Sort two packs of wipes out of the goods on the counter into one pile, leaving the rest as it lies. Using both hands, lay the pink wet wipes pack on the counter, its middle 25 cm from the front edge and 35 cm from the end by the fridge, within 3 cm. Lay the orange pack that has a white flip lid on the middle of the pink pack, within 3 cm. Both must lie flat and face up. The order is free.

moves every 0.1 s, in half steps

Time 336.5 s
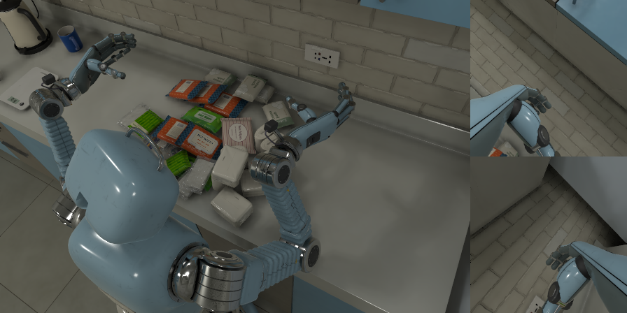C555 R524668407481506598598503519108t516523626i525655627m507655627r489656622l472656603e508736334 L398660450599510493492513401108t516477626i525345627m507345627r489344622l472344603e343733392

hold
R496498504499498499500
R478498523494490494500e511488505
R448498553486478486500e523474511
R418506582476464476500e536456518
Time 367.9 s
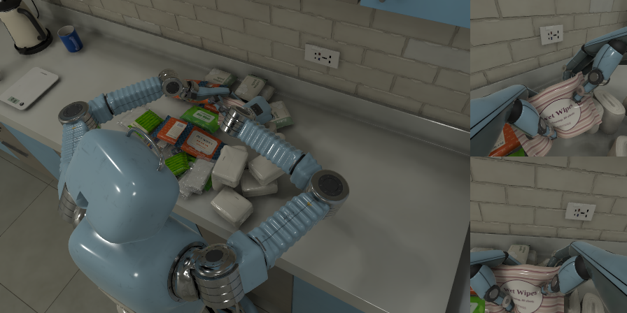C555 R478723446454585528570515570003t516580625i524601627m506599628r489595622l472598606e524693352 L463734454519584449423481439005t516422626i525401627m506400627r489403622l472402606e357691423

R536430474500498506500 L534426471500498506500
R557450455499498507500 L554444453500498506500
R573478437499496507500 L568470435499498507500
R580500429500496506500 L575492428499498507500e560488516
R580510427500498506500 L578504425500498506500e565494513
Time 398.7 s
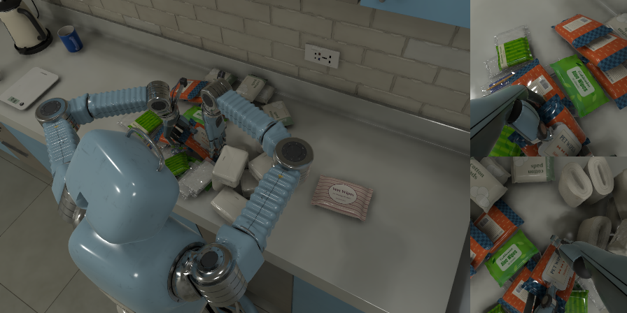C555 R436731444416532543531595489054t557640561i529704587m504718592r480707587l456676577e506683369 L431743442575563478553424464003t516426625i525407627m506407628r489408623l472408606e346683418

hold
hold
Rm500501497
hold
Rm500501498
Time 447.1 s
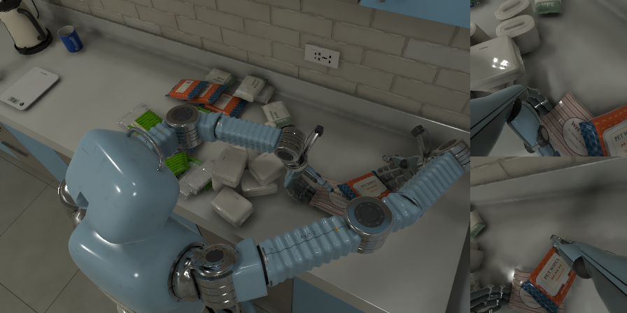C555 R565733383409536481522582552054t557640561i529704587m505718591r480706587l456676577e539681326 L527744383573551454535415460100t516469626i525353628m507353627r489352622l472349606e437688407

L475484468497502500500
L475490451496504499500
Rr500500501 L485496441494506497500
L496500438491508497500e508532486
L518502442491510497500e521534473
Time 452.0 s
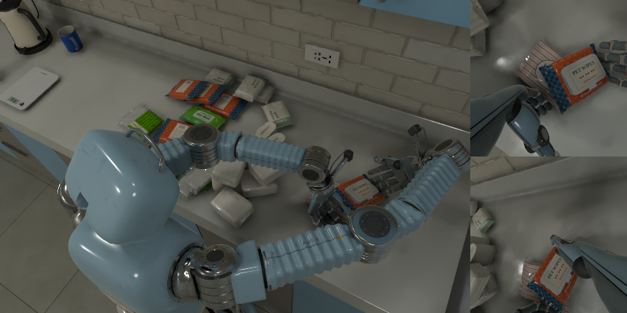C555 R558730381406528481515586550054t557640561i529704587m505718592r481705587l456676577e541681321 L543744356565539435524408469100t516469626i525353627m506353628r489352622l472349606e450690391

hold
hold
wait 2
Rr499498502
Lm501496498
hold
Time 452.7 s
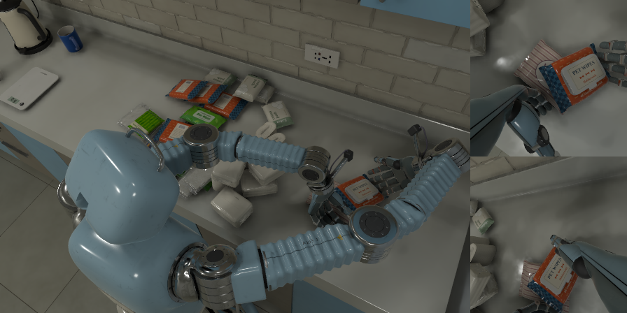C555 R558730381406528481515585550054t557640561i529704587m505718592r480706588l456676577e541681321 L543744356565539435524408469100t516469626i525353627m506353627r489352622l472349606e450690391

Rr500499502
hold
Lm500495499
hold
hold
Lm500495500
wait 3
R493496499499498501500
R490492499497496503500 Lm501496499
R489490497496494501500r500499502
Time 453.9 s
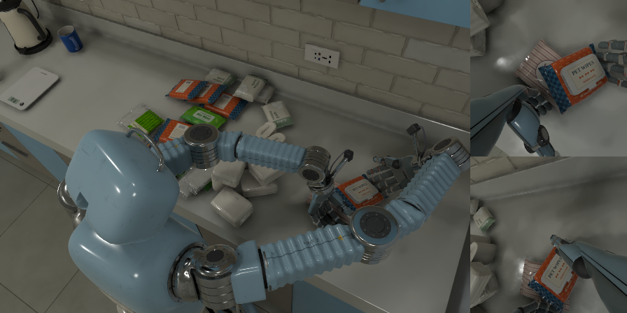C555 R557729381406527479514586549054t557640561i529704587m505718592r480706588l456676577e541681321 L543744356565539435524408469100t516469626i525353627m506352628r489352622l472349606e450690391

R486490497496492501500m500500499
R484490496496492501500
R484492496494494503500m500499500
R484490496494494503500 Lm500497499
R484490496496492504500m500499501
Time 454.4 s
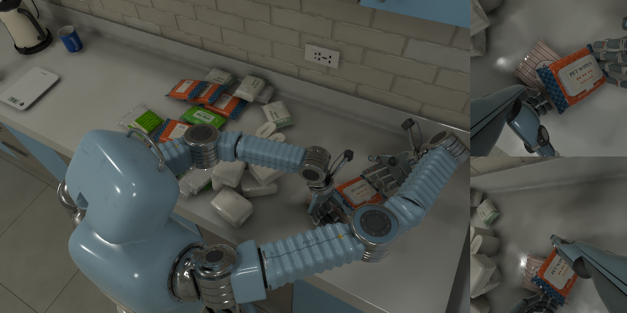C555 R554727380408527472512587547054t557640561i529704587m505718591r481708585l456676577e541679321 L543744356565539435524408469100t516469626i525353627m507352628r489352622l472349606e450690391

R484492496496492504500r499497506
R483494497496494504500r500496507
R487496496m499498503r500496508 Li501500500m501496498
Rm498498504
R493502496m496498504r501497505
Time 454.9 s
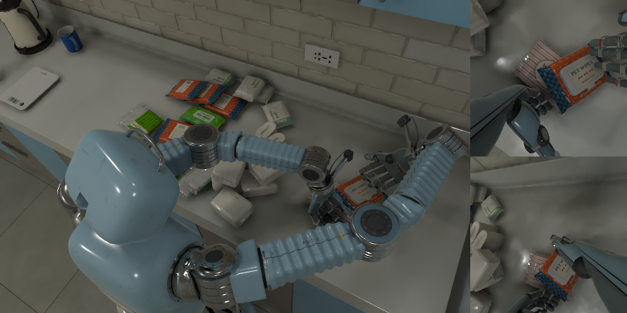C555 R553725380409527469510588547054t557640561i529704587m508718590r479707586l456676577e541678320 L543744356565539435524408469100t516469626i525353627m507353627r489352622l472349606e450690391

Rm495498504r501496506
Lm500496499
Rm495499502r501496507
Rm495499503r501496506 Lm500496500
Rm495498504r502499501
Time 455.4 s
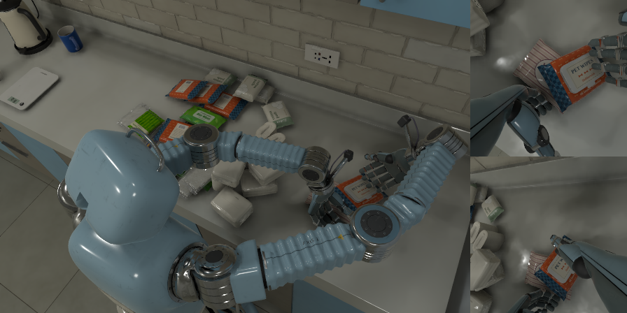C555 R553724380409527469510587547055t557640561i529704587m505719589r480702594l456676577e541678320 L543744356565539435524408469100t516469626i525353627m507353627r489352622l472349606e450690391

Rr501501499
Rr501502496
Rm496497505r500503495
Rr501504494
Rm498496506r501504494
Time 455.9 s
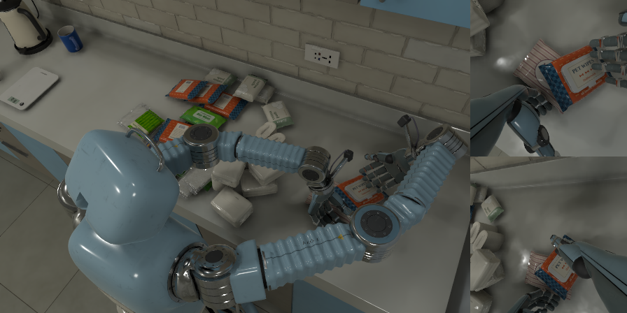C555 R553724380409527469510588547055t557640561i529704587m503719589r480703592l456676577e541678320 L543744356565539435524408468100t516469626i525353627m506353627r489352622l472349606e450690391

Rm498496507r501504495
hold
Rm498496508r500503496
Rm498495508r500502496
Rr501501497
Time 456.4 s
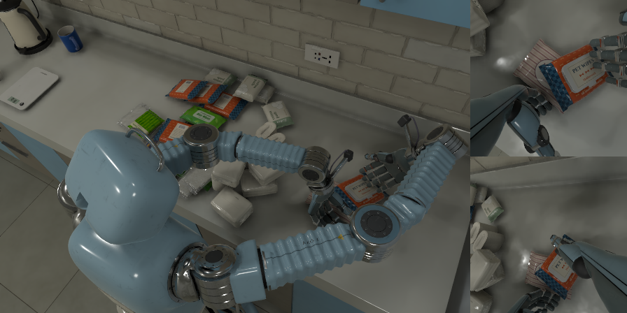C555 R553724380409528469510588547055t557640561i529704587m504718591r481706589l456676577e541678320 L543744356565539435523408468100t516469626i525353627m506353627r489352622l472349606e450690391

Rm499496506
Rr500501497
Rm502498503
Rm502503496r499499502
Rm502505494r498498504
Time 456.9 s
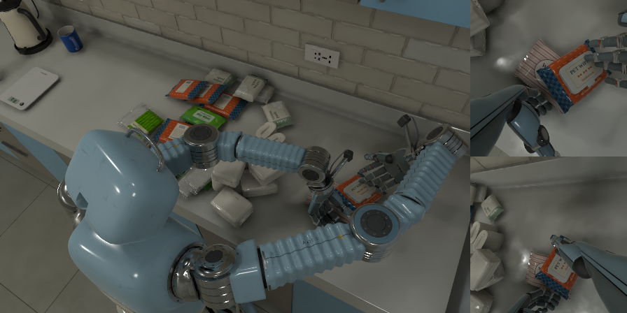C555 R552724379409527469510588547050t557640561i529704587m503709603r482709582l456676577e541678320 L543744356565539435523408468100t516469626i525353627m506353628r489352622l472349606e450690391

Rm502507491r498499503 Li500500501
Rm502508490r499498504
Rr499497506
Rm501510484 Li500500499
Rm501510484r499496508
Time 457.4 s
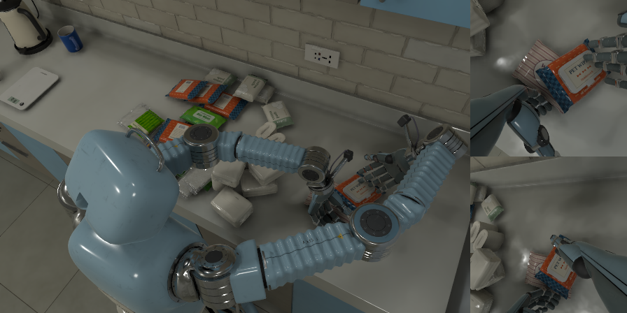C555 R552724379409527469510588546051t557640561i529704587m504711602r481709582l456676577e541678320 L543744356565539435523408468100t516469626i524353628m507353628r489352622l472349606e450690391

Rm501510483
Rm502510485
Rm502509486 Li501499500
Rm503509486r497495508
Rm503510483r496495507
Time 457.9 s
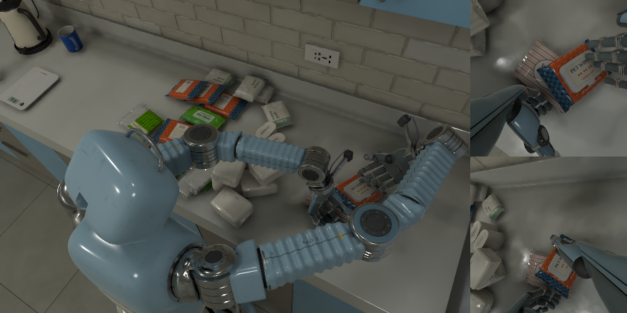C555 R552724379409526468509588546052t557640561i529704587m504714597r482708584l456676577e541678320 L543744356565539435523408468100t516469626i524353627m507353628r489352622l472349606e450690391

Rm503510481 Li501500500
Rm503510481r495493509
Rm502507485r496493510 Lm500497499
Rm501505489 Li501500500
Rm499501496r498498504
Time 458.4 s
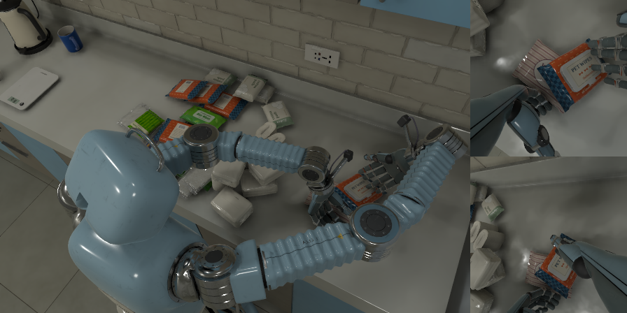C555 R552724379409526468509588547057t557640561i529704587m507723582r479702593l456676577e541678320 L543744356565539435523408468100t516469626i525353627m506353627r489352622l472349606e450690391

Rr499500501
Rm497500499r501504496
Rr502506493
Rm498499503r502507492
Rm498498505r502507491
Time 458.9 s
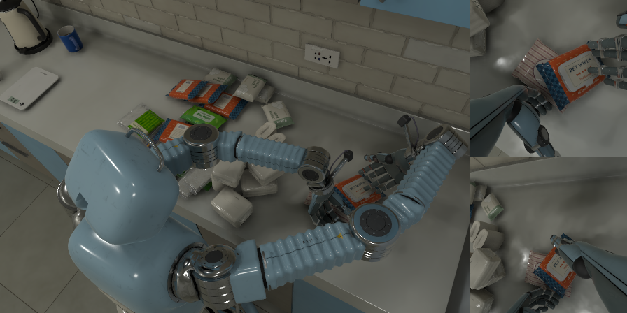C555 R552724379409526468509588546057t557640561i529704587m505724578r479698599l456676577e541678321 L543744356565539435523408468100t516469626i525353627m506353627r489352622l472349606e450690391

Rm498497507r502508490
Rm498497508
Rm498496509r502509488 Lm501496499
Rm497496509r503509487
Rm496493513r503509485
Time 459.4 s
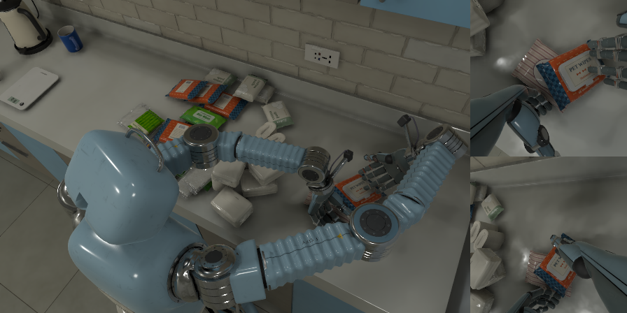C555 R552724379409526469509588546056t557640561i529704587m507721585r479699599l456676577e541678321 L543744356565539435523408468100t516469626i525353627m507353627r489352622l472349606e450690391

Rm495493512r504510484 Lm500496499
Rr504510483
Rm494494510r504511483
Rm495494510r502508484
Rm496494509r500508482
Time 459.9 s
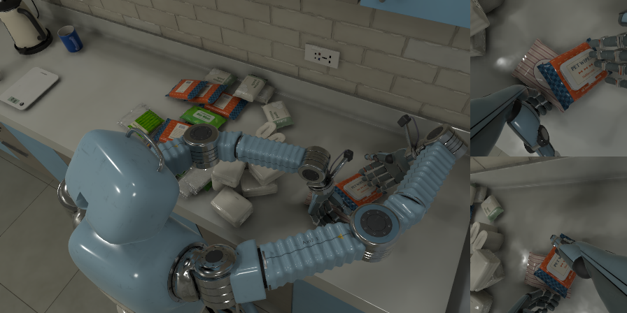C555 R553724380409527469510588547054t557640561i529704587m504718591r483709583l456676577e541678320 L543744356565539435524408469100t516469626i525353627m506353627r489352622l472349606e450690391

Rm497495508r499502495
Rr498496508
Rr498494513
Rm499496506r499495509
Rr499498504
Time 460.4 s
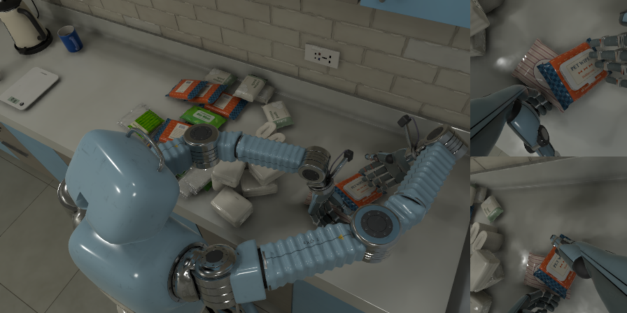C555 R553725380409528469511587547054t557640561i529704587m503717593r480707587l456676577e541678320 L543744356565539435524408469100t516469626i525353627m506353627r489352622l472349606e450690391

Rm500497505r500499501
hold
Rm501500501
Rm501502498
Rm502503496r498499502
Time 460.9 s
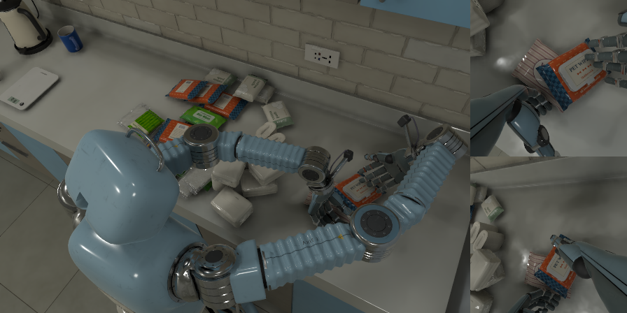C555 R552724379409527469510588547051t557640561i529704587m503712601r482707586l456676577e541678320 L543744356565539435523408469100t516469626i525353627m507353627r489352622l472349606e450690391

hold
Rm502505494
Rm501506492r498498504
Rm501506491r497498505
Rm501507490r497497506
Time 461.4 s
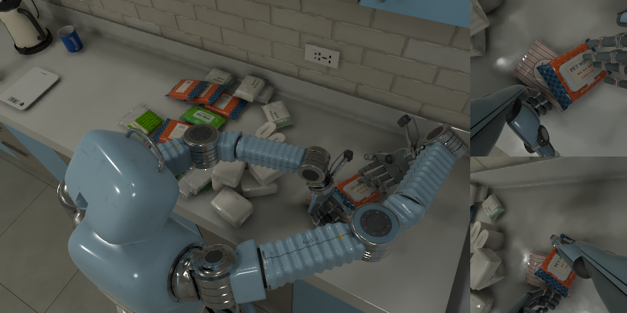C555 R552724379409526469509588547051t557640561i529704587m504710603r482708584l456676577e541678320 L543744356565539435523408468100t516469626i525353627m507353627r489352622l472349606e450690391

Rm501507489r496496506
Rm501508488r496495507
Rm501510485 Lm500497499
Rm502511482
Rm502511481
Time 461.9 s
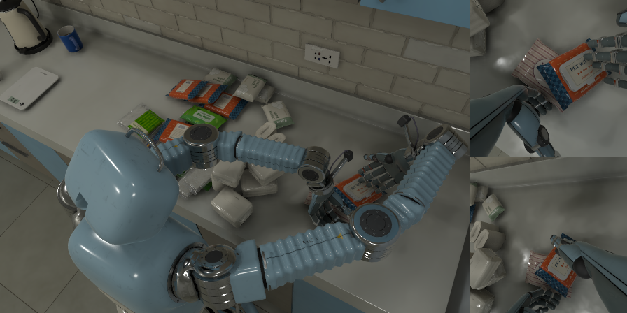C555 R552724379409526468509588547052t557640561i529704587m504712600r481707586l456676577e541678320 L543744356565539435523408468100t516469626i525353627m507353627r489352622l472349606e450690391

Rm502512478
Rm502512478r496496506 Li500499500
Rm502511479
Lm500496500
Rm502509482r496496507 L497498503
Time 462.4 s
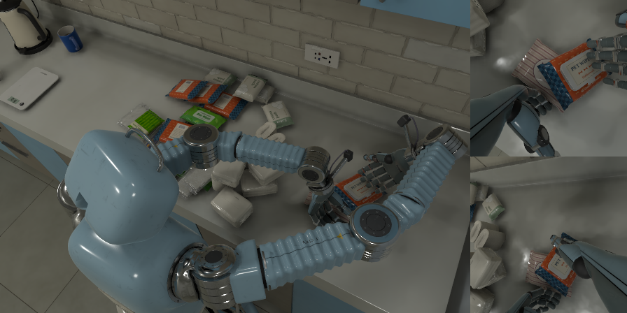C555 R552724379409526468509588546054t557640561i529704587m504718591r481707586l456676577e541678321 L543744356565539435523408468101t516469626i525352627m507353627r489352622l472349606e450690391

Rm502508485 L493486499e496478513
Rm503507486r495495508 L489468497i500501499e495454520
Rm503507486 L486448500499502499500m500502500e492446523
L487436507496502499500i500501500m500503500e490454521
L493428518496502499500m500503500
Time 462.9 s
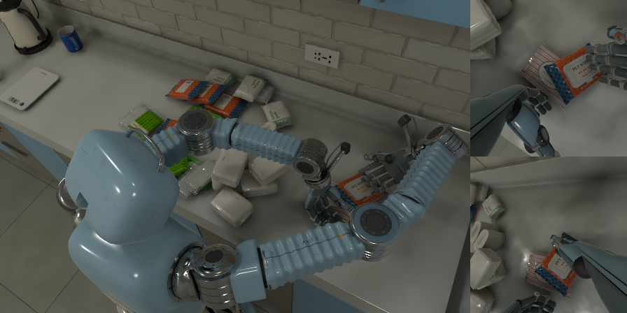C555 R552724379409526468509588547055t557640561i529704587m504719590r481707587l456676577e541678321 L540733356566537434522407469101t516469626i525353627m507351627r489352622l472349606e448680395

Rm504506486 L505440532497502497500i500500501
Rr495495507 L522462544
L535484553499502499500
Rm499501497 L539496555e526488467
R499500499499502501500m499501497r498501500 L535508550500500500500e529484459
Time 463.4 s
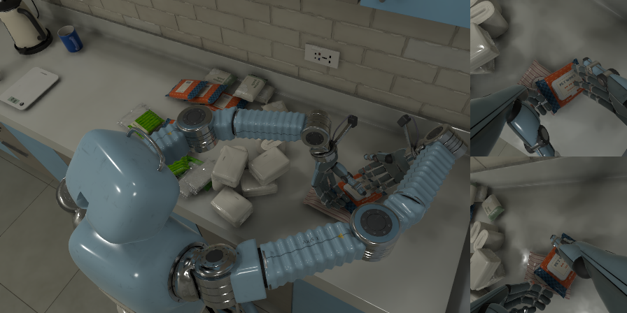C555 R552724380409526468509588547057t557640561i529704587m509723583r476699597l456676577e541678320 L547724368565535432521407471100t516469626i525353628m507352627r489352622l472349606e450675392

R503490500501504499500m497500499r500504495 L530514543e529492453
R513484501507506493500m496500499r500507491 L522518529e522500460
R527488507511512486500m497500499r501506491 L510522513e511504480
R537502511514514483500m498498502r503504494 L501522504
R540518514517514483500m499498502r504502497 L499520501
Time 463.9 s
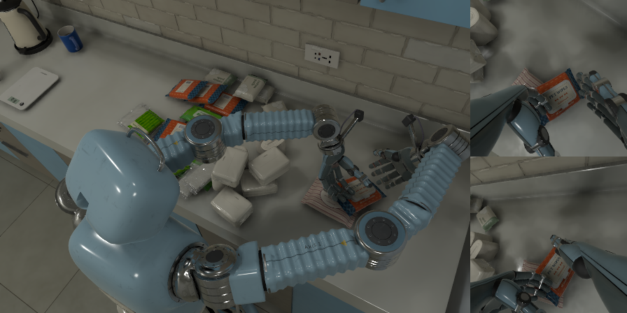C555 R558723381410537478521583552055t557640561i529704587m504718591r477705590l456676577e542676315 L552729374565535432521407471100t516469626i525353628m507352627r489352622l472349606e455675384

R537524514514512486500m500499501r503501498 L499514501
R528520508508510489500m500499501
R516512504506506491500m500499501
Rm500504493 L499502501i500498499
R501500501
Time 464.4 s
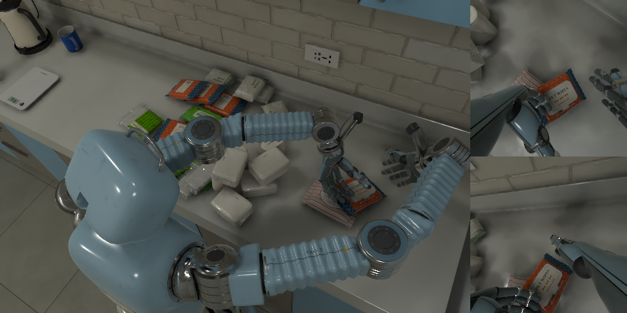C555 R564728383412547487532576556052t557640561i529704587m504713601r480706588l456676577e543677311 L551731374565536433521407471100t516469626i525354628m506353627r489352622l472349606e455676384

hold
R499500501m500499500 Li500498499
Rm500499500
Rm500499500 Lm500499500
Rm500505491 Li500498500
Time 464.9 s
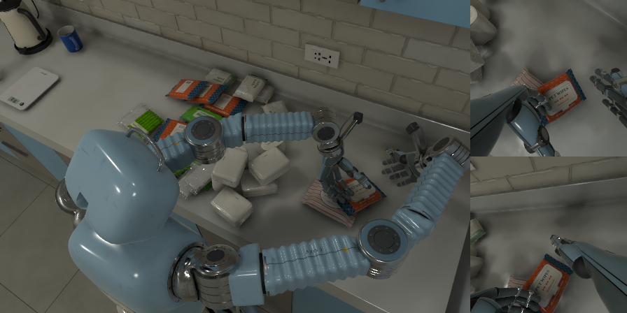C555 R564728384412547487532576556052t557640561i529704587m504712602r480706588l456676577e543677312 L551731375565536433521407471100t516469626i525353627m506353627r489352622l472349606e455676384

hold
hold
hold
Rm500499501
Rm500499501
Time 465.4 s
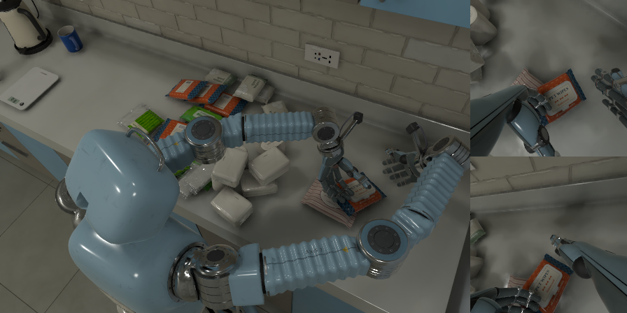C555 R564728384412547487532576556052t557640561i529704587m504713601r480706588l456676577e543677312 L551731375565536433521407471100t516469626i525352627m506353627r489352622l472349606e455676384

Rm500503493
Lm500498500
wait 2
Li500500499
Lm501499499
hold
Li500499500
hold
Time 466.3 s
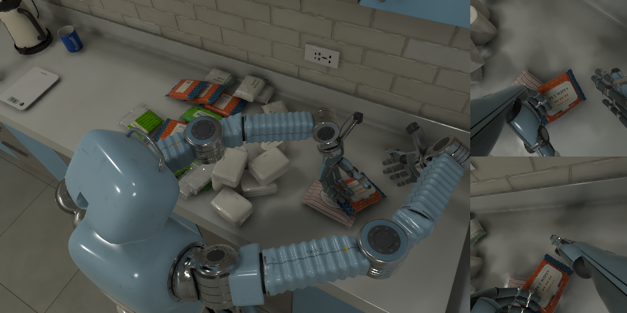C555 R564728384412547487532576556053t557640561i529704587m504715598r480706588l456676577e543677312 L551731375565536433521407471100t516469626i525353627m507352627r489352622l472349606e455676384

hold
hold
Li500499500m500499500
hold
hold
hold
Li500499500
hold
hold
hold
hold
hold
hold
hold
hold
hold
Lm499500500
hold
hold
Lm501499500
Lm501499500
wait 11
Lm501498500
hold
hold
hold
Li500499499
Lm500499499
hold
hold
Lm500499500
hold
Li500499500
hold
hold
hold
Lm500500499
hold
hold
Lm500499500
hold
Lm500498501
hold
hold
hold
hold
hold
Li499499501
hold
hold
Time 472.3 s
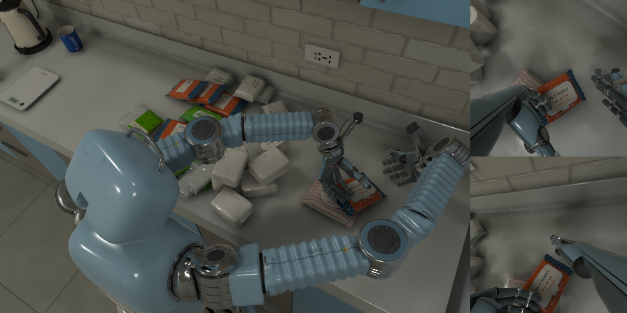C555 R564728384412547487532576556053t557640561i529704587m504715598r480706588l456676577e543677312 L551731375565536433521407470100t516469626i524353628m506353628r489352622l472349606e455676384

Lm501500499
Li500499499
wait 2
R500498497500504500500 L500494500t500500501i501502499m500503500r500504500l500503500
R500498494497510500500 L499486501t500495503i501511499m500512500r500512500l500512500e499484501
R501496487492518500500 L497478503t500489501i500512500m500512500r500512500l500512500e494478506
R501494484489524500500e500478469 L496476507500498500500t500488500i500512500m500512500r500512500l500511499e493478507
